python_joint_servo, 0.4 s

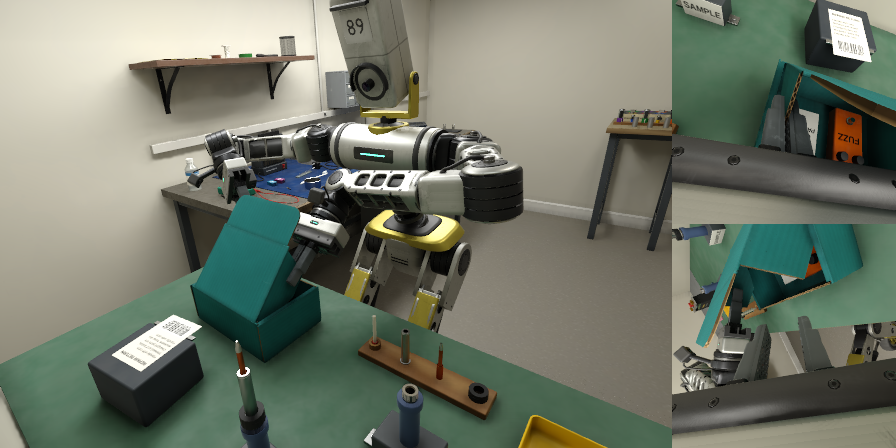R joints 76 67 -63 123 -73 58 71, 409 -126 174, 25 71 -66, -20 -63 -75, 30. L joints 95 31 -99 126 -144 90 104, 481 77 122, 81 2 -58, 7 -100 5, 2. Torso joints 308. Base. Camera 853 534 467, -68 -62 -39, -65 76 -6
right.servo_j([1.331, 1.169, -1.107, 2.139, -1.269, 1.011, 1.231])
right.gripper.move(0.030)
left.servo_j([1.666, 0.539, -1.734, 2.197, -2.512, 1.579, 1.815])
left.gripper.move(0.002)
torso.move(0.308)
base.move(0.000, 0.000, 0.000)

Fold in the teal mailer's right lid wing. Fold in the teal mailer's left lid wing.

right.servo_j([1.123, 1.215, -1.007, 1.969, -0.684, 1.020, 0.948])
left.servo_j([1.663, 0.529, -1.742, 2.192, -2.524, 1.590, 1.822])
left.gripper.move(0.000)
torso.move(0.310)
